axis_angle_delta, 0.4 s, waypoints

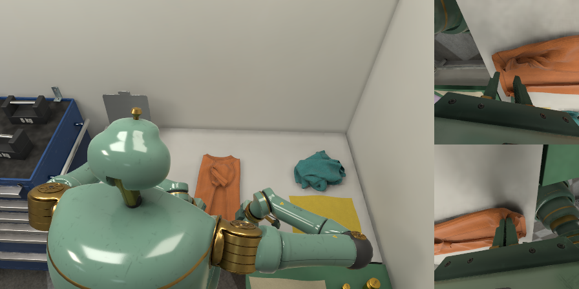R 298 -202 46, -8 41 -91, -99 -17 1, 2. L 265 -92 53, -6 -42 -91, 99 -14 1, 30. Base. Camera -282 -278 1131, 66 16 -74, 23 -97 -1

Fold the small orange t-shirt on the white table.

right position: 0.0 0.0 0.0; rotation: -0.72 0.38 0.58 0.3; gripper: 0.0
left position: -1.2 -1.9 -1.4; rotation: -0.89 0.17 0.43 5.1
